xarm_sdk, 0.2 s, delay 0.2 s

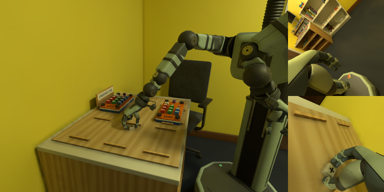R 659 -221 24, -1 1 -100, 94 -35 -1, 33, tips 13 16 105, 20 62 105, 6 62 105, -9 34 56. L 358 239 151, 1 0 -100, 86 -51 1, 35, tips 12 -15 104, 20 -63 105, 6 -63 105, -9 -34 56. Base. Camera 948 436 433, -45 -83 -33, -88 48 0
right.set_servo_cartesian([659.2, -221.1, 24.5, -179.4, -0.4, 69.8])
right.set_gripper_position(347)
right.move_thumb(13.1, 16.4, 104.5)
right.move_index(20.1, 61.8, 105.4)
right.move_middle(5.7, 62.1, 105.4)
right.move_ring(-8.7, 33.8, 55.6)
left.set_servo_cartesian([357.8, 238.6, 151.2, 179.5, -0.2, 59.7])
left.set_gripper_position(368)
left.move_thumb(12.3, -15.3, 104.2)
left.move_index(20.3, -62.7, 105.2)
left.move_middle(5.6, -63.1, 105.2)
left.move_ring(-8.7, -33.9, 55.5)
base.move(0.0, 0.0, 0.0)

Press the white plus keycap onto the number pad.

right.set_gripper_position(194)
right.move_thumb(12.4, 24.2, 104.5)
right.move_index(20.1, 53.4, 105.4)
right.move_middle(5.7, 54.1, 105.4)
right.move_ring(-7.9, 34.0, 55.1)
left.set_servo_cartesian([358.0, 238.5, 151.1, 179.5, -0.2, 59.7])
left.set_gripper_position(371)
left.move_thumb(12.5, -15.2, 104.2)
left.move_index(20.3, -62.5, 105.1)
left.move_middle(5.7, -63.2, 105.3)
left.move_ring(-8.7, -33.8, 55.6)
base.move(0.0, 0.1, 0.0)
